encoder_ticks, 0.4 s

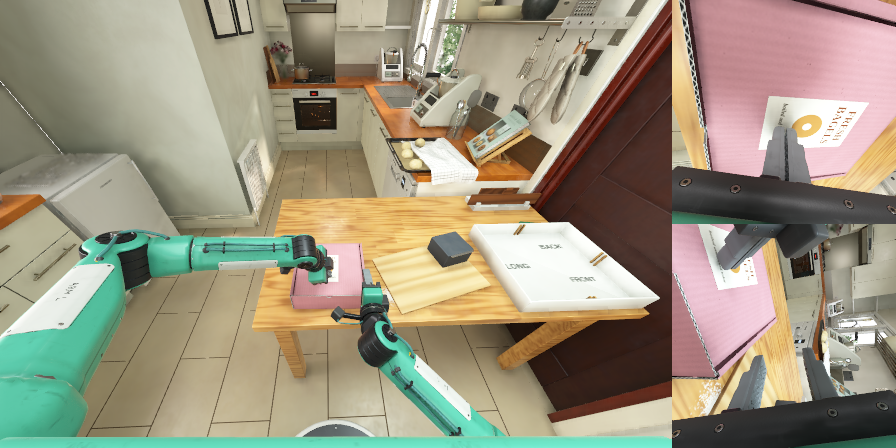R joints 1 19 -45 122 -44 -60 -32, 527 -91 172, 97 1 -26, 26 0 97, 40. L joints 73 28 -100 99 56 -54 -9, 594 26 105, 30 -29 -91, 95 4 30, 1. Torso joints 731. Base. Head 0 42. Camera 138 0 749, 74 0 -67, 0 -100 0
2064,2265,1540,3432,1545,1368,1683,40,2877,2371,905,3172,2687,1435,1946,1,731,0,0,2048,2047,2526

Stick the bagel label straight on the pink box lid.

2064,2264,1539,3432,1544,1368,1684,40,2923,2430,912,3247,2724,1408,1941,24,732,0,0,2048,2047,2526
